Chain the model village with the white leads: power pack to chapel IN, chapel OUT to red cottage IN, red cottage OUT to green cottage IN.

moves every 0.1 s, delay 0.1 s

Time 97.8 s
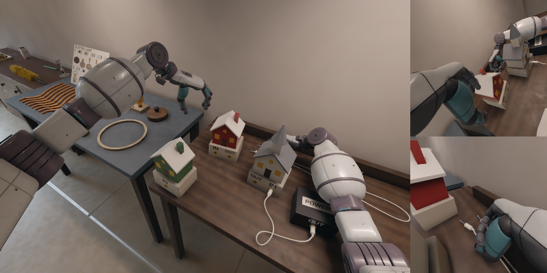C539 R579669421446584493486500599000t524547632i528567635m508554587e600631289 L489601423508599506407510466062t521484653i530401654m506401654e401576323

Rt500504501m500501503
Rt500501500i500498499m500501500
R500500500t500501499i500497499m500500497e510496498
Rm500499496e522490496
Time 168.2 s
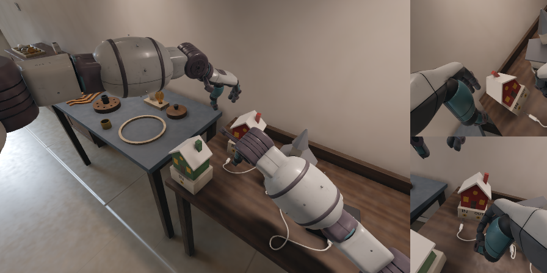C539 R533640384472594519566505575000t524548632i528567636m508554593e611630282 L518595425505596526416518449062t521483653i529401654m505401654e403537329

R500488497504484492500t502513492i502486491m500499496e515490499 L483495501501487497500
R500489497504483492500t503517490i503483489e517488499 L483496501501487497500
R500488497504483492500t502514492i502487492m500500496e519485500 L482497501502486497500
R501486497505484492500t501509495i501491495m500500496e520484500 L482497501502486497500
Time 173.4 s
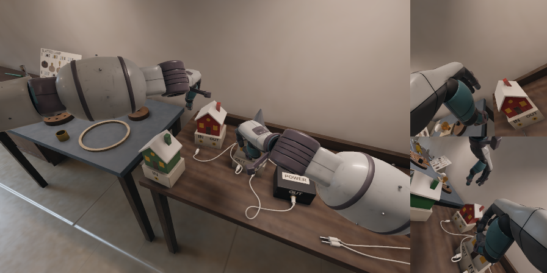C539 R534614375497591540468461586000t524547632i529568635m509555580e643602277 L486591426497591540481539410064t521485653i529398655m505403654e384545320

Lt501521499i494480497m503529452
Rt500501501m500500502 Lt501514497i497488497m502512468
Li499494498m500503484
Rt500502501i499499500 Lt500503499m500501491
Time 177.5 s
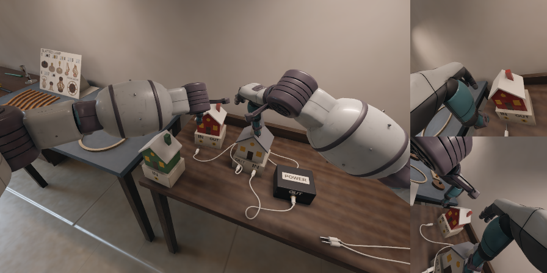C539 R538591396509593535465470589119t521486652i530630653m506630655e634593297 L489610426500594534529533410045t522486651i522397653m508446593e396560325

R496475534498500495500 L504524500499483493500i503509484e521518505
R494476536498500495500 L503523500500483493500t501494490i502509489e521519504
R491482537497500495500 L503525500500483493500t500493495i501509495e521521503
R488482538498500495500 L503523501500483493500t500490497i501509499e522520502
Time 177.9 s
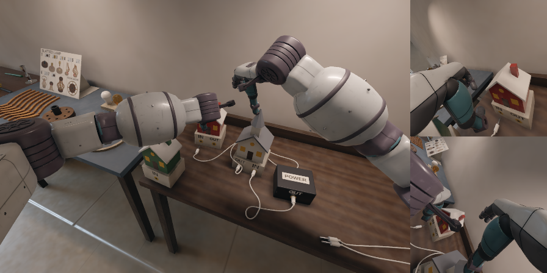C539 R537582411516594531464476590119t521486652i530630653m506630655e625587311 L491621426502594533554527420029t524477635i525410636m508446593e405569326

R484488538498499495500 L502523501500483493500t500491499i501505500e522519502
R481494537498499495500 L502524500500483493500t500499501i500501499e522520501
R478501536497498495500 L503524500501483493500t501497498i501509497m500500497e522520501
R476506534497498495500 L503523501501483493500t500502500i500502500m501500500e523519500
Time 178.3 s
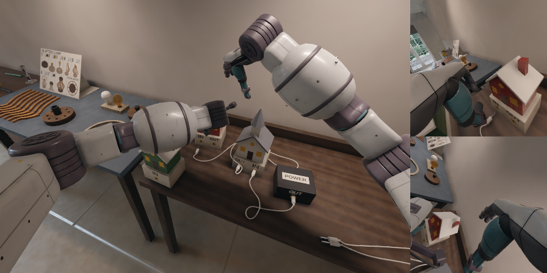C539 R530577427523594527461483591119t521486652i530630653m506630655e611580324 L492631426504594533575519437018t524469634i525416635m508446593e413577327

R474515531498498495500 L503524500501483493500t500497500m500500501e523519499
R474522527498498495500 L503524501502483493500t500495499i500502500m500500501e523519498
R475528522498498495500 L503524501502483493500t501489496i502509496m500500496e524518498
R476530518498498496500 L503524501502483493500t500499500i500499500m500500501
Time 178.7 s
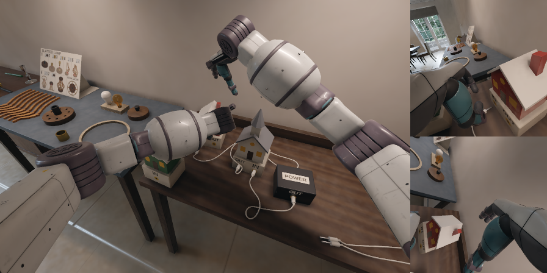C539 R521583438528593523458490590119t521486652i530630653m506630655e596576333 L493640427506593536589512455014t524467633i526419635m509446593e423586326

R477532514499498497500 L503523501503483493500m500500501
R479533511499498497500 L503525500503483494500
R482532509499498497500 L500529500503486495500
R484527507499498497500 L496532501502489496500e514514495
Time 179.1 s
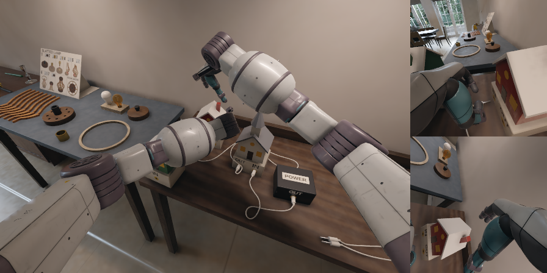C539 R511597446533592520455497589119t521486652i530630653m506630655e584578336 L494652427505591541598502482013t524465633i526418635m509446593e433594325

R487523505499499498500 L492532501501494498500e507511495
R490517505499499499500 L492525501501497499500e503509495
R494509503 L495514501
hold
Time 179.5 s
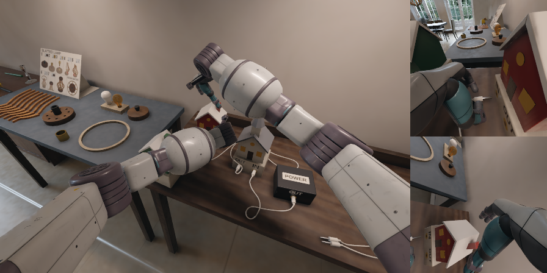C539 R506605448536591519453500588119t521486652i530630653m506630655e578580337 L491663428505590543600500491013t524465633i526418635m509446593e437599322

hold
hold
hold
R500501500500500499500
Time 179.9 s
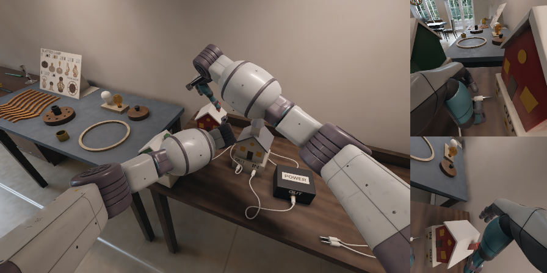C539 R505606448535591519453499588119t521486652i530630653m506630655e577581337 L491664428505590544600499491013t524465633i526418635m509446593e437599322

L499501500
L497502500
L496503500500501500500
L495503500
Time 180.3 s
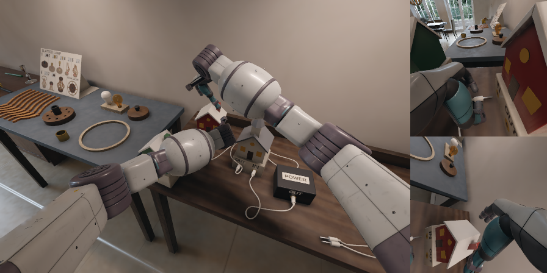C539 R506606448536591519453500588119t521486652i530630653m506630655e577581337 L490665428505590544600499491013t524465633i526418635m509446593e437600322

L495504500
L496504500
L496504501
L496504501
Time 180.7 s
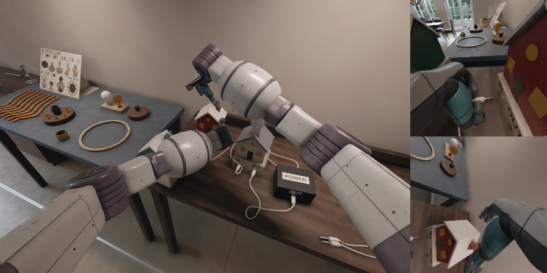C539 R506606448536591519453500588119t521486652i530630653m506630655e577581337 L489666428505590543599499490013t524465633i526418635m509446593e435600321

L497505500
L498506500500501500500
L499506500
L500506500
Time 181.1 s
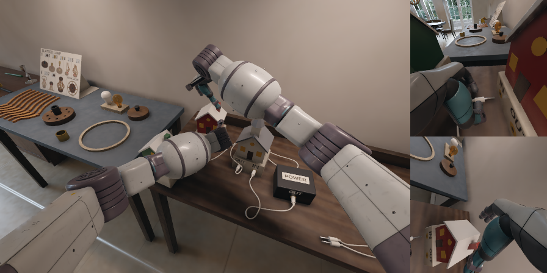C539 R506606448536591519453500588119t521486652i530630653m506630655e577581337 L487669428505590543599499489013t524465633i526418635m509446593e435601321

L501506500
L500506500
L500506499
L500506499
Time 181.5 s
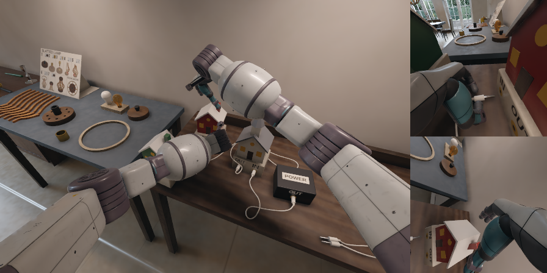C539 R506606448536591519453500588119t521486652i530630653m506630655e577581337 L487671428505590544599499489013t524465633i526418635m509446593e435602320

L500500500
Lt499501501
hold
Lt499501501
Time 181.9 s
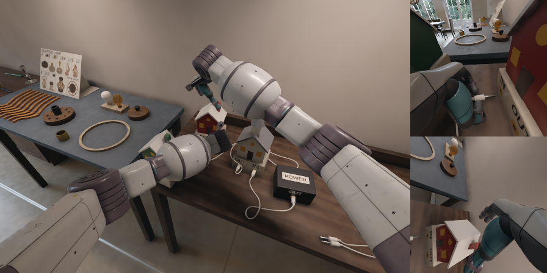C539 R506607448536591519453500588119t521486652i530630653m506630655e577581337 L488671428506590543599499489013t524465633i526418635m509446593e436602320

hold
L500500500
Lt500497500i500503500
Lt500495500i500504501
Li500504501
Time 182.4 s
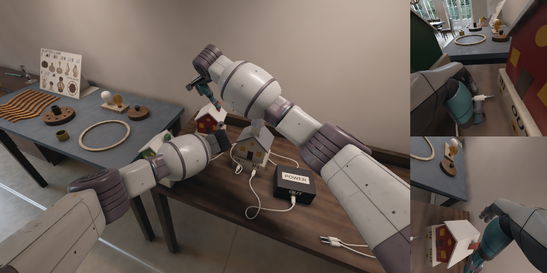C539 R506606448536591519453500588119t521486652i530630653m506630655e577581337 L487671428505590543599499489011t524464633i526419635m509446593e436602320

Li501505500
Li501505500
Lt500499500i501505500
Lt500498500i501505500
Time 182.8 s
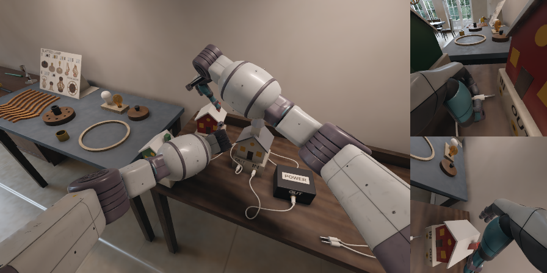C539 R506606448536591519453500588119t521486652i530630653m506630655e577581337 L487671428505590543599499489005t524461633i527425635m509446593e436602320

Lt500497500i501505500
Lt499496500i500505500
L500501500t500500499i500501499
Lt500498498i500502498m500500498
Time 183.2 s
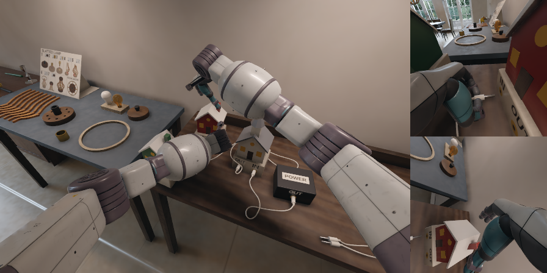C539 R506606448536591519453500588119t521486652i530630653m506630655e577581337 L487671428505590544599499489001t524459634i527430636m509446593e436602320

Lm500501496
Lt500496499i500503499
L500501501m500500496
Lm500500496
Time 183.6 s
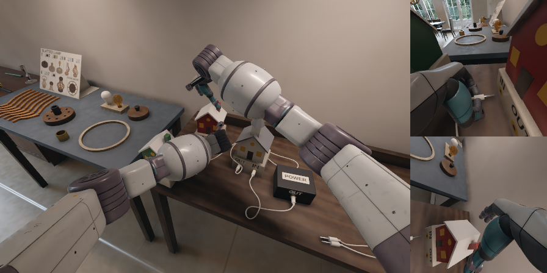C539 R506606448536591519453500588119t521486652i530630653m506630655e577581337 L487671428505590543599499489000t524459632i527430635m509446589e436602320

L500501500m500500496
Li501504498m500500496
Lm500500496
hold
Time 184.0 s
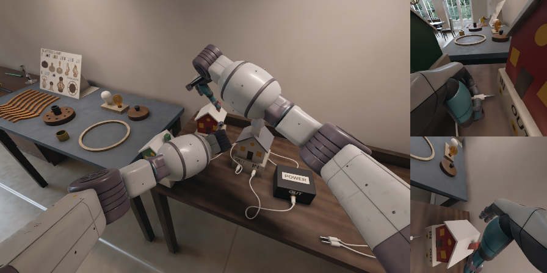C539 R506606448536591519453500588119t521486652i530630653m506630655e577581337 L488671428505590543599499489000t524458633i527430635m509446584e436602320

Lm500499498
hold
Rt500504501i500493501m500497499 L500499500t501493497i501508496m500499500
R500500501500501500500t500507501i500489501m500494499 L500496500t502486494i503514493
R500502501t500510502i500487501m500491500 L500490501t503481491i504518490
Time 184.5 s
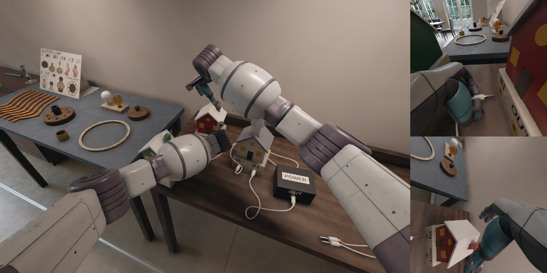C539 R506606448536591519453500588119t521486652i530628654m506629655e577581337 L487671428505590543599499489000t524458633i527430635m509445581e436602320

R500504500t500510500i500489500m500490500 L499483501t502484493i502514492m500499498
R500508500t500511500i500490500m500489500 L499479498499501501500t501487494i499511494m500500497
R500510500t500511500i500489500m500488500 L499476495498504501500t501491496i501508496m500500497
R500512500t500511500i500489500m500488500 L500482493497507501500m500500498
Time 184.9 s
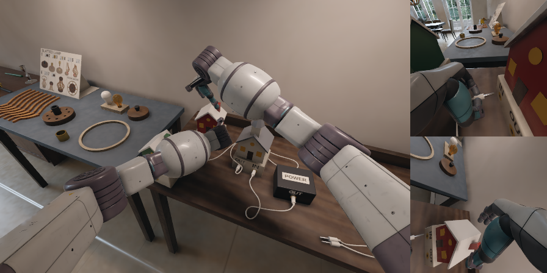C539 R506608448536591519454500589095t522499653i530612655m506617654e577581337 L487665428505590543599500488000t524458633i527431635m509444580e433601321

R500513500t500511500i500489500m500489500 L499494493496508501500t501489495i502510495e485494501
R500514500t500511500i500489500m500489500 L499507494496506501500
R501512501t500511500i500495500m500489500 L499516497t501491496i502509496
R501509501t500509500i500496500m500495500 L500517499
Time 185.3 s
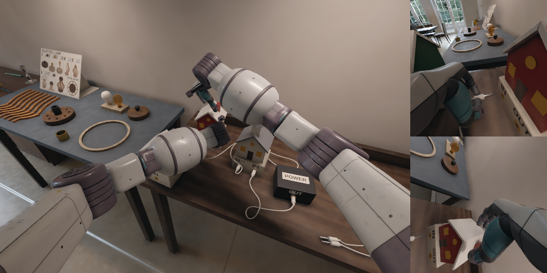C539 R506614448536591519454500589068t522512653i530599655m506603654e577584336 L487661425508592538598501479000t524458633i527431635m509444578e428599321

Rt500502500i500498500m500495500
Rt500502500 L500500501
Ri500498500m500499500
Rt500511499i500493499m500497500
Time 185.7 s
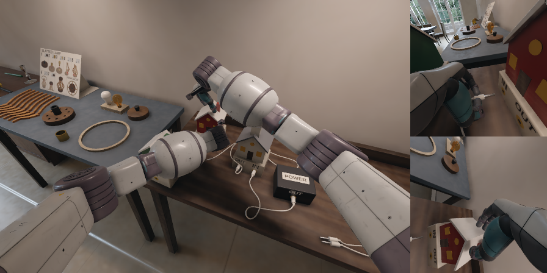C539 R506616448536591519454500589056t522519653i530595655m506596654e577585335 L487665425508592538598501478000t524458633i528431636m509444578e428600320

Rt500502500i500499500m500499500
Rt500505500i500497500m500497500
Rt500496500i500504500m500501500 L501500501
R500501500
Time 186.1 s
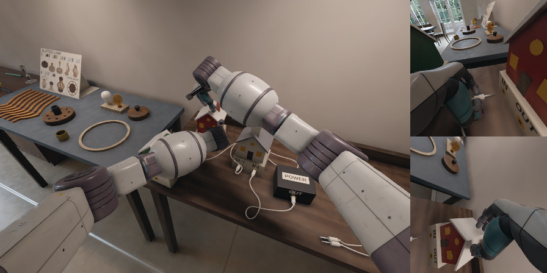C539 R506616448536591519454500589048t522524653i530591654m506594654e577585335 L487665425508592538598500478000t524458633i528431636m509444578e428601320

Ri500503500
hold
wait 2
L501500502501499499500
L501500504502498499500
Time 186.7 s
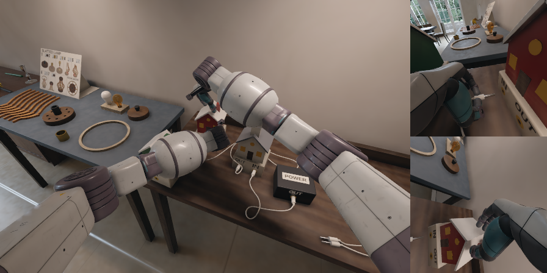C539 R506616448536591519454500589052t522522653i530594654m506595654e577585335 L487665425508592538598500478000t524458633i528431636m509444578e429601320

R500501500 L502500505502498499500
L502500505
R499502499 L502499505
R499502499 L502499506
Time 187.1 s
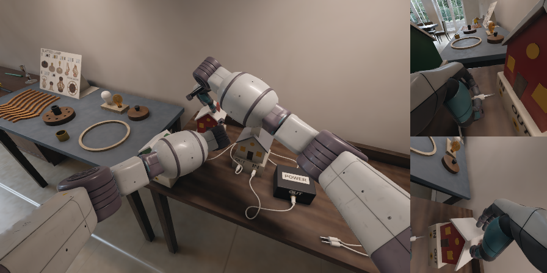C539 R506616448536591519454500589052t522522653i530594654m506595654e577585335 L488666427508591540598499481000t524458633i528431636m509444578e431601320

R499503499 L502500506
R500503500 L502500505
L501500505
R500501500 L501500506
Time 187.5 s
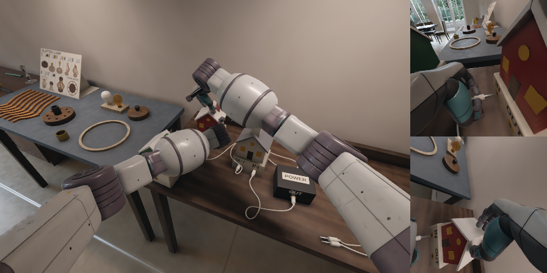C539 R505617448536591519454500589052t522522653i530594654m506595654e577586335 L489665429508591540598499481000t524458633i528431636m509444578e433600321

L502500506
L503500505
L502500505
L502500505
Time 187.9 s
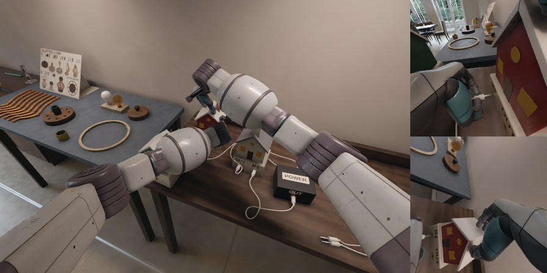C539 R505618448536591519454500589052t522522653i530594654m506595654e577586335 L489665432508591540598499481000t524458633i528431636m509444578e436599322

Lt502489495i501509494e503496503
Lt502490496i501508495
Lt503488495i502510494
Lt503490495i502509495
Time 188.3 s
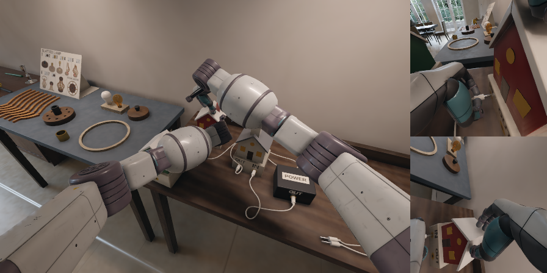C539 R505618448536591519454500589052t522522653i530594654m506595654e577586335 L490665433508591540598500481000t524458633i527431635m509444578e437598323

hold
Lt502489495i501510495
R500504501t500504500i500497500m500497500 L500500502t502486493i502513492
R500512501500501500500i500498500m500499500 L501500503t503484492i503515491
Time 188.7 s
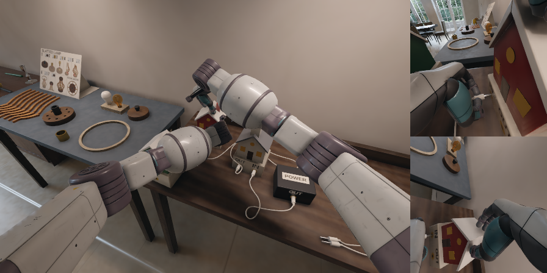C539 R505618448536591519454500589052t522522653i530594654m506595654e577586335 L490665433508591540598500481000t525458633i528431635m509444578e437598323

R500518500t501514498i500491499m500496499 L501501504500501500500t503482491i503516490
R501521500t501502500i500498500m500497500 L502501505t504480490i504518489
R502522501t503507500i500496500m500497500 L503502509
R503521502t505516498i500493499m500493499 L505502516
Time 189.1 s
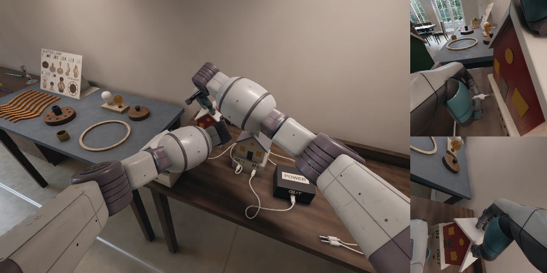C539 R505620449537591520454499589046t517525652i530588654m506595654e576587336 L490665435509591540598500480000t525457633i528431635m509444578e438598324

Rt508524496i500487497m500490499 L506501522
Rt509522496i500489497 L508501525
Rt509519497i500490498 L508501524t504481490
Rt509516498i500492499m501490499
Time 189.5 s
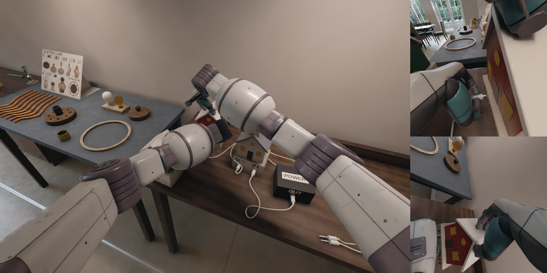C539 R505621449537591521454498589043t513527652i530586654m505596654e576588336 L492666441509591540598499480000t522457633i527431635m509444578e445597326

Rt509514499i500494499m501491499
Rt509512499i500495499
Rt509510499i500497499m501492499
Rt509507500i500499500m500494500 L503502510
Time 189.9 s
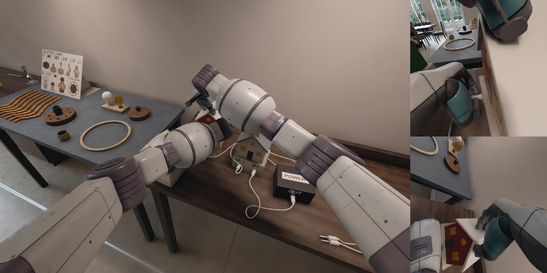C539 R505620449537591521453498588043t513527652i530586654m505595654e576588336 L492665442509591540598499480000t520456632i527430636m509444578e447596327

Rt509505500i499500500m500495500 L502502507
L501502503
L501502502
Rt509508500i500499500m500495500 L501502501499500501500
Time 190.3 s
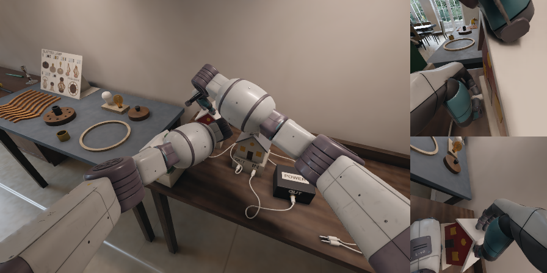C539 R504620449537591521453498588044t513526652i529586654m506594654e576588336 L492665441509591540598499480000t521456633i527430636m509444578e445596326

Rt509511500i501497500m500494500 L501502500
Rt509513499i501496499
hold
hold
R506512503t509511500i500498500m500495500 L501502500t502490496i502510495
